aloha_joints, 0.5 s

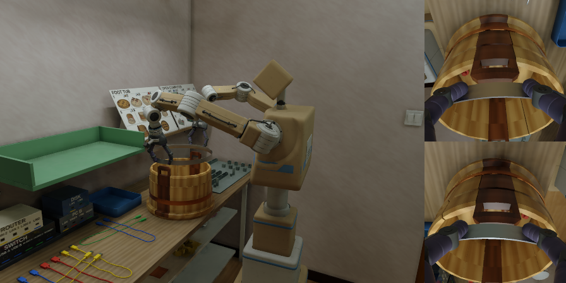R joints 117 11 -115 68 -65 39 -22, 486 -108 286, 2 27 -96, -100 7 0, 61, tips 0 -39 146, 0 38 147. L joints 117 16 -123 55 -72 48 -53, 507 221 287, -2 -28 -96, 100 -7 0, 61, tips 0 39 146, 0 -39 147. Torso joints 546. Base. Camera -231 1399 716, 37 -90 -24, -92 -39 2
[2.038, 0.278, -2.150, 0.955, -1.262, 0.843, -0.918, 0.48, 0.000, 0.039, 0.146, 0.000, -0.039, 0.147, 2.049, 0.183, -2.009, 1.182, -1.128, 0.682, -0.392, 0.48, 0.000, -0.039, 0.146, 0.000, 0.038, 0.147, 0.546, 0.000, 0.000, 0.000]

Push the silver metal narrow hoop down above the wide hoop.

[2.035, 0.283, -2.134, 0.963, -1.257, 0.842, -0.908, 0.36, 0.000, 0.037, 0.146, 0.000, -0.036, 0.147, 2.046, 0.176, -1.995, 1.181, -1.119, 0.677, -0.373, 0.36, 0.000, -0.038, 0.146, 0.000, 0.036, 0.147, 0.546, -0.001, 0.003, 0.003]
